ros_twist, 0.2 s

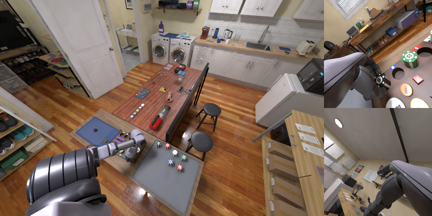R 318 -250 429, 88 0 -47, 47 0 88, 96, tips 15 -12 123, 26 105 124, 5 106 125, -16 106 122, -40 102 103. L 139 454 76, 0 1 -100, 86 50 0, 39, tips 14 -19 124, 23 -73 125, 5 -73 126, -12 -42 56, -28 -40 51. Base. Head 59 48. Camera 200 68 998, 34 57 -75, 86 -51 0

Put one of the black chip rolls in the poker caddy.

right_twist: {linear: {x: 0.000, y: 0.000, z: 0.000}, angular: {x: 0.00, y: 0.00, z: 0.00}}
right_gripper: {position: 0.096}
right_thumb: {thumb_x: 0.000, thumb_y: 0.000, thumb_z: 0.000}
right_index: {index_x: 0.000, index_y: 0.000, index_z: 0.000}
right_middle: {middle_x: 0.000, middle_y: 0.000, middle_z: 0.000}
right_ring: {ring_x: 0.000, ring_y: 0.000, ring_z: 0.000}
right_little: {little_x: 0.000, little_y: 0.000, little_z: 0.000}
left_twist: {linear: {x: 0.020, y: -0.016, z: 0.128}, angular: {x: 0.00, y: 0.00, z: 0.07}}
left_gripper: {position: 0.048}
left_thumb: {thumb_x: 0.000, thumb_y: 0.008, thumb_z: 0.000}
left_index: {index_x: 0.003, index_y: -0.009, index_z: 0.000}
left_middle: {middle_x: 0.000, middle_y: -0.011, middle_z: 0.000}
left_ring: {ring_x: 0.000, ring_y: 0.006, ring_z: 0.022}
left_little: {little_x: 0.001, little_y: 0.005, little_z: 0.022}
cmd_vel: {linear: {x: 0.000, y: 0.000}, angular: {z: 0.00}}
head: {pan: 0.00, tilt: 0.00}
